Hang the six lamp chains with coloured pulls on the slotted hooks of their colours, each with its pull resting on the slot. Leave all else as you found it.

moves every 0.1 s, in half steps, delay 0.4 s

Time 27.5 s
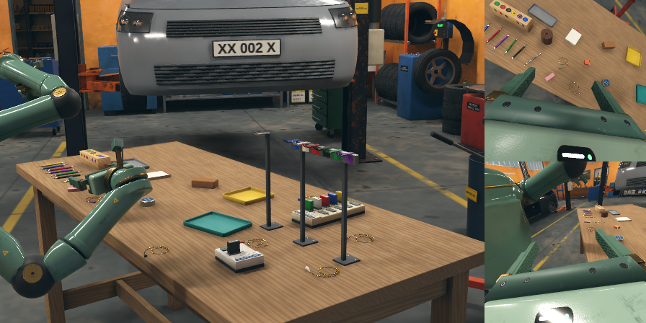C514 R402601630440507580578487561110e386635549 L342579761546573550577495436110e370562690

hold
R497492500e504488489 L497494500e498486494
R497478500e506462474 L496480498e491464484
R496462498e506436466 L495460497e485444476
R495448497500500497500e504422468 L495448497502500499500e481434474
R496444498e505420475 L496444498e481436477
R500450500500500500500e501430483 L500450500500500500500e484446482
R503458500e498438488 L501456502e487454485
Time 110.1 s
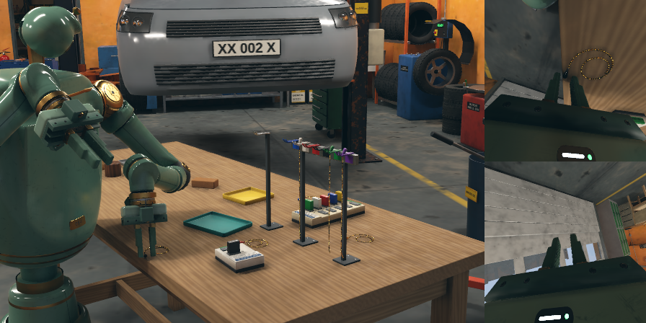C514 R436567510565558450561500579020e355580506 L436653617507595470594504534020e446622700

hold
hold
hold
L501508502
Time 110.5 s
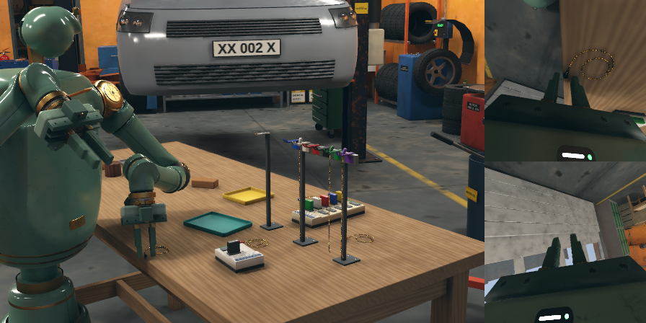C514 R436567510565558450561500579020e355580506 L436653616507595470594504534022e446622700

L501506502
L500504503
L498500504500500500477
hold
hold
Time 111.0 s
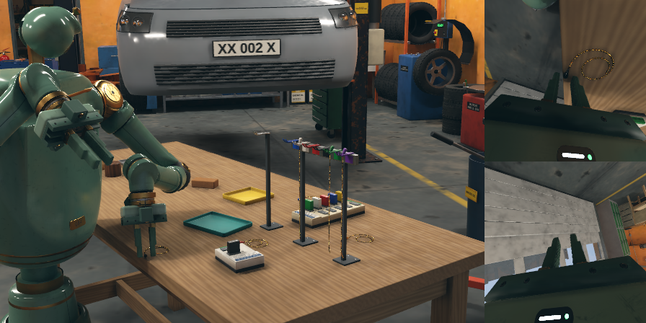C514 R436567510565558450561500579020e355580506 L436653616507595470594504534022e446622700

hold
hold
hold
L501494502
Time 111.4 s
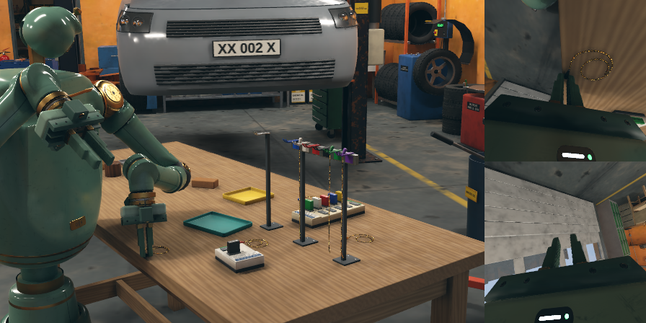C514 R437567510565558450561500579020e355580506 L436653617507595470594504534007e446622701

L504486502
L507474502500496500500
L508464504501494502500
L514450504501492502500
L518440506503488500500
L525430508503484500500
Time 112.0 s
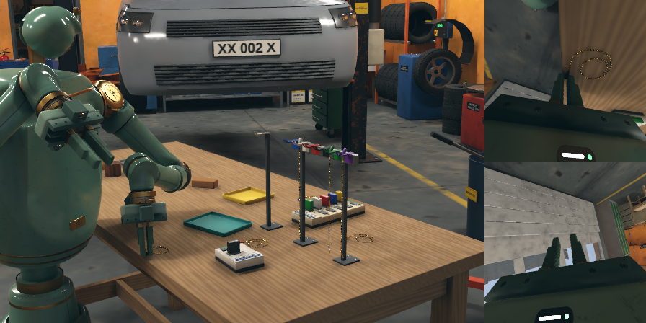C514 R437567510565558450561500579020e355580506 L436652617507595470594504534007e448621700

L529418510504482499500
L533408511504480499500e561416480
L536402511504476499500e560404484
L539400512503474500500e555394490
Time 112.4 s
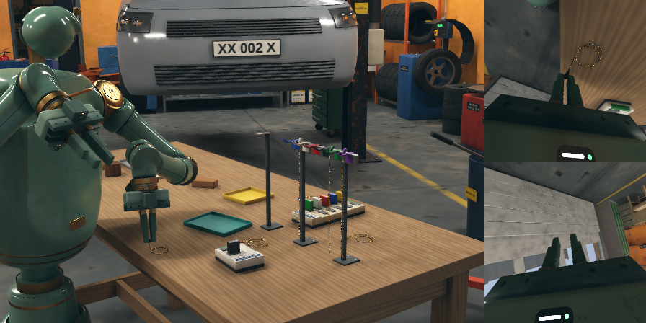C514 R437567510565558450561500579020e355580506 L439641618509595471591504542007e456613697

L542398512502474499500e546386495
L543400511502474499500e535388502
L544402512503474497500e525394505
L549406514502474496500
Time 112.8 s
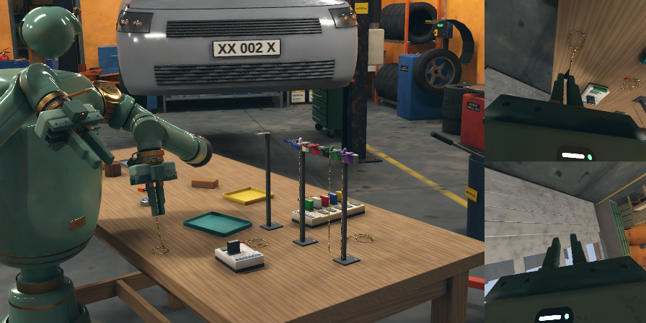C514 R437567510565558450561500579020e355580506 L447621620514596475583502555007e468593694

L554412514500474494500
L563418515500474494500
L570424514501474492500e499436514
L577432513501474492500e498452513
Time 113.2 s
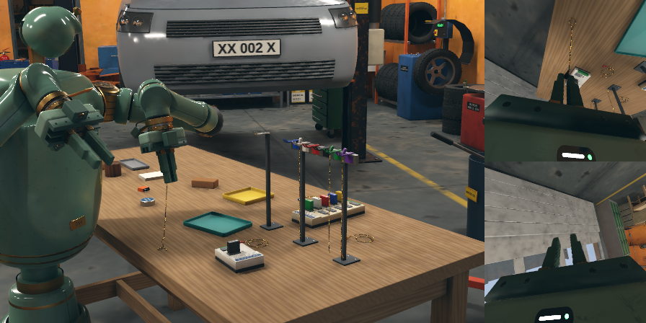C514 R437567510565558450561500579020e355580506 L456601623520596479571501570007e474571695

L584440513499474490500e496462508
L593450511500472487500e497472503
L597460507500472484500
L601468498499474483500
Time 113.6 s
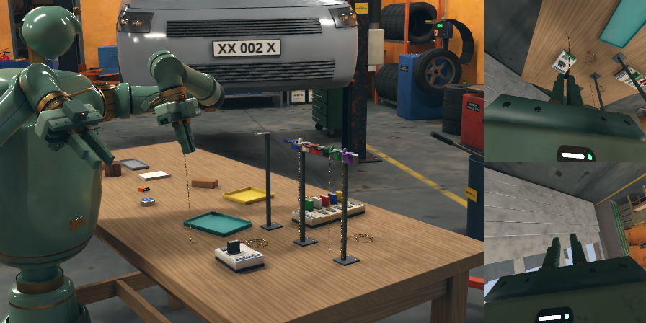C514 R437567510565558450561500579020e355580506 L469584626528595484557498582007e474557699

L602476490497474481500e500490479
L602484482496474483500
L601492474496474483500
L600500463494474481500
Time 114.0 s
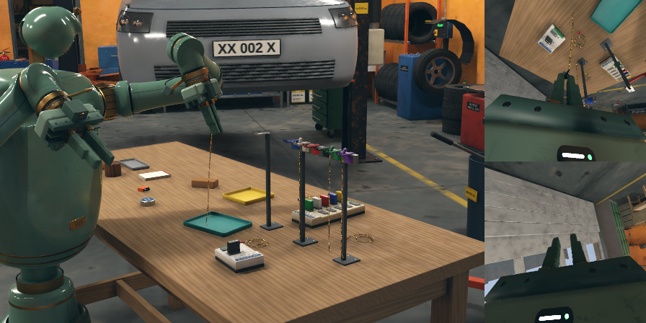C514 R437567510564558450561500579020e355580506 L489574628538592490539494592007e473552698

L596506455493476480500
L589510451492478481500
L581512450493480482500e491532424
L571514453493482485500e488526424
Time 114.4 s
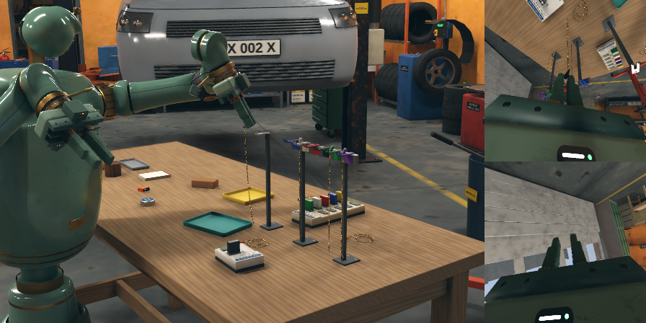C514 R437567510564558450561500579020e355580506 L510571624548587497520492598007e474553689

L560516457494484487500
L550514463494488487500
L541512471495490488500
L530508480496494493500
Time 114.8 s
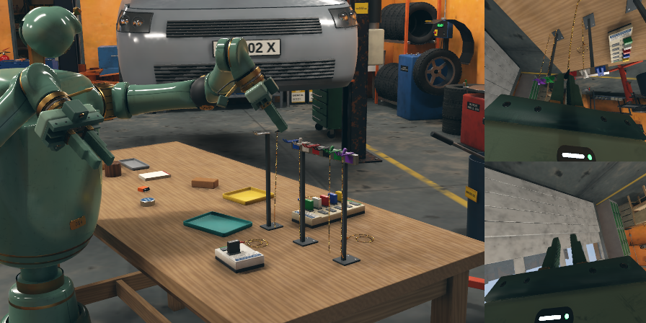C514 R437567510564558450561500579020e355580506 L528573615558582502503495600007e472558673

L520506486498496494500
L510504494
L503502497
hold
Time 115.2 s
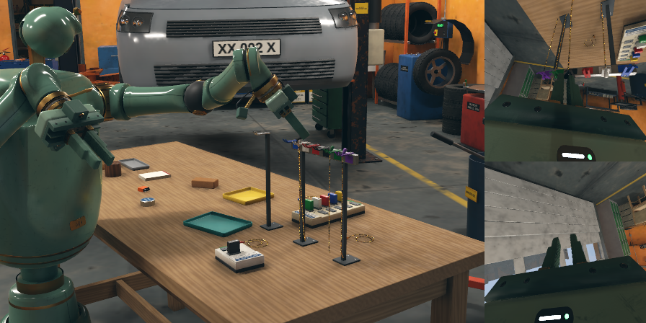C514 R437567510564558450561500579020e355580506 L539576608563578505493499600007e469557663

L500500500
hold
hold
hold
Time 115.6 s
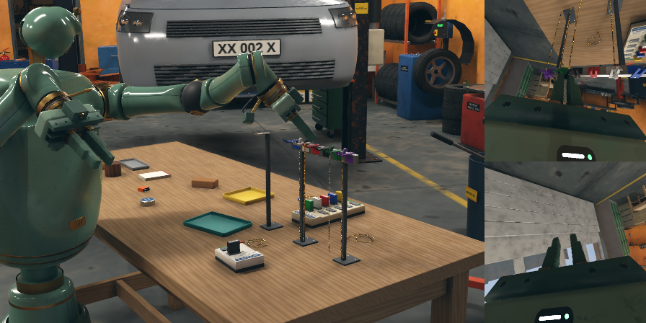C514 R437567510564558450561500579020e355580506 L541576607564577505492500600007e468557662

hold
hold
hold
hold
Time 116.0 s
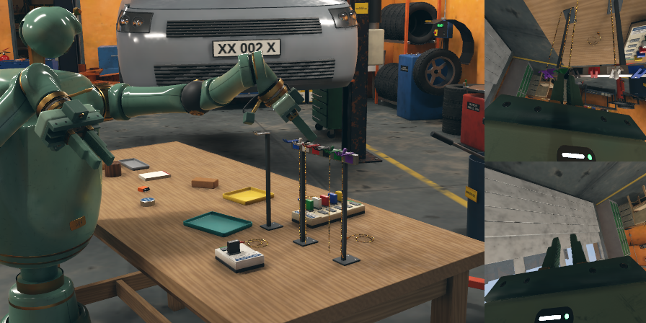C514 R437567510564558450561500579020e355580506 L541577607564577505492500600007e468557661

hold
hold
hold
hold
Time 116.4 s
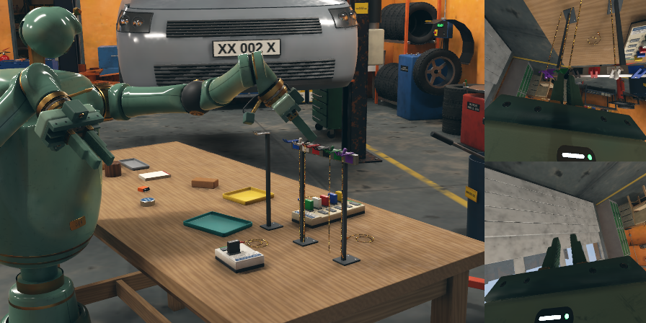C514 R437567510564558450561500579020e355580506 L541577607564577505492500600007e468557661

hold
hold
hold
hold
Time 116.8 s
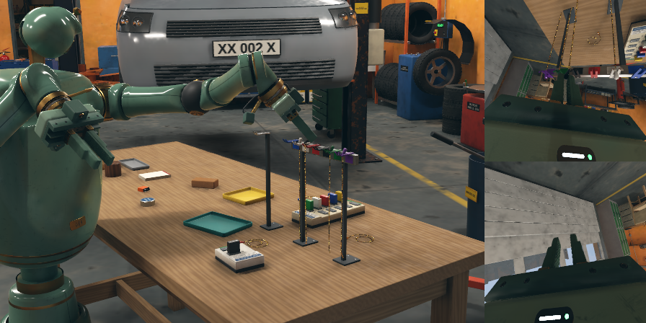C514 R437567510565558450561500579020e355580506 L541577607564577505492500600007e468557661

L503498503
L508498506
L516498510499500498500
L524500513499500496500
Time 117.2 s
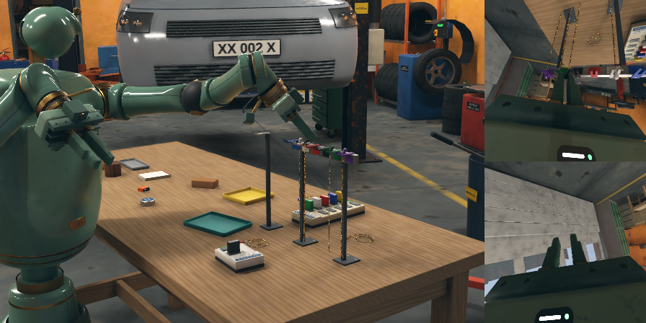C514 R437567510565558450561500579020e355580506 L541577607564577505492500600007e468557661

L527500516501500492500
L524500516501500486500
L517498514500500479500
L509498511501500470500
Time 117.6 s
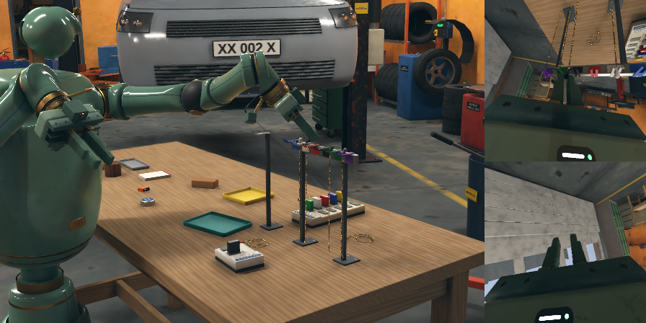C514 R437567510565558450561500579020e355580506 L543577608565576505492500600007e469557662

L505498509503500466500
L502498506502500465500
L501498504502500465500
L498498504503500463500
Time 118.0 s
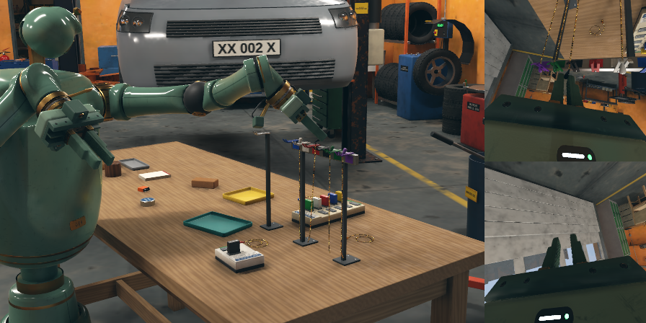C514 R437567510565558450561500579020e355580506 L548576611573568506492500600007e471560667

L498502504502500465500
L497508503502500465500e502520521
L495512504502500465500
L494510502501500467500
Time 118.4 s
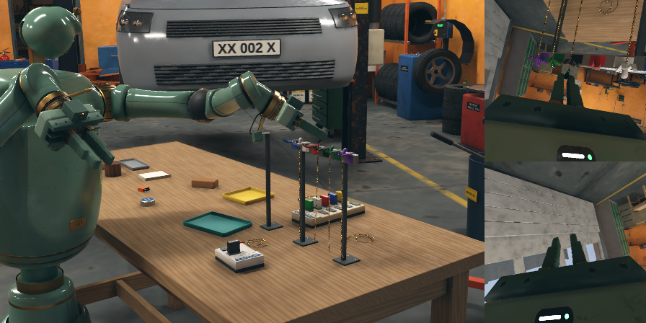C514 R437567510565558450561500579020e355580506 L549576612588547507492500600007e472566674

L496508501502500477500
L498504501501500486500
L498504501500500494500
L498502501499500498513
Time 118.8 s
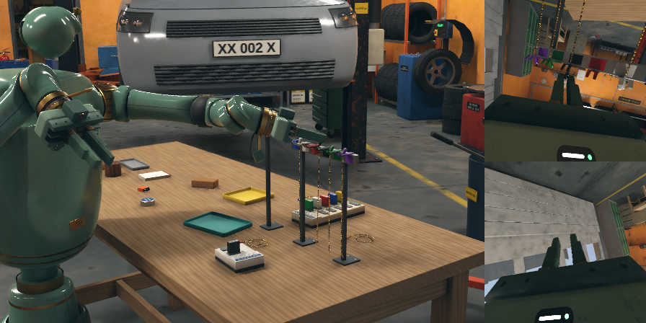C514 R437567510565558450561500579020e355580506 L548578613597523507493500600007e473571678

L498498501500500500500
hold
hold
hold
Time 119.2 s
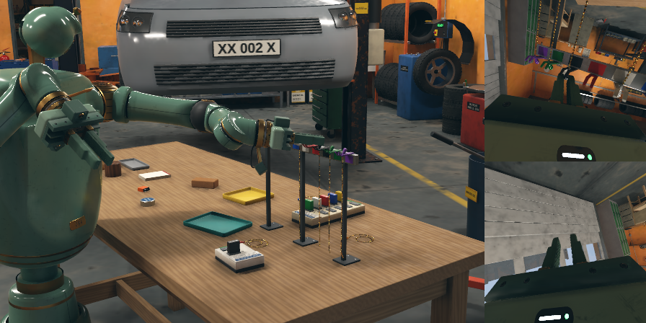C514 R437567510564558450561500579020e355580506 L548579613599514507493501600012e473573678

hold
hold
hold
hold
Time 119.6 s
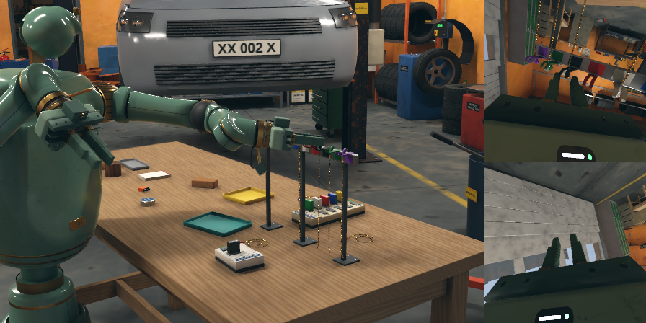C514 R437567510565558450561500579020e355580506 L548579613599514507493500600020e473573678

hold
hold
hold
hold
